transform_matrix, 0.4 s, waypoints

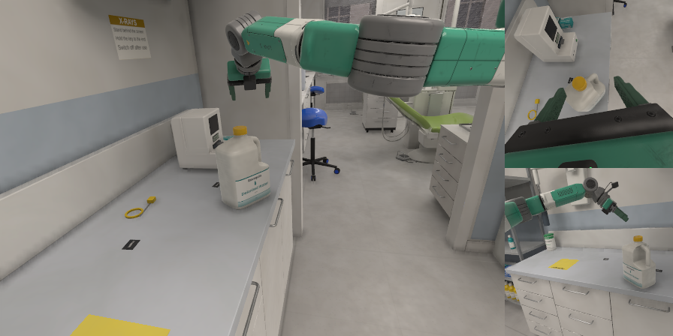R 593 -163 1285, 20 -69 -70, -96 -27 -1, 90. Base. Camera 374 656 1399, 25 -89 -38, -97 -24 -8
matrix: 0.182 -0.963 0.197 0.593 -0.673 -0.268 -0.689 -0.163 0.717 -0.007 -0.697 1.285; gripper: 0.090
base: 0.000 0.000 0.000

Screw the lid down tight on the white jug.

matrix: 0.185 -0.963 0.196 0.591 -0.672 -0.270 -0.689 -0.163 0.717 -0.004 -0.697 1.287
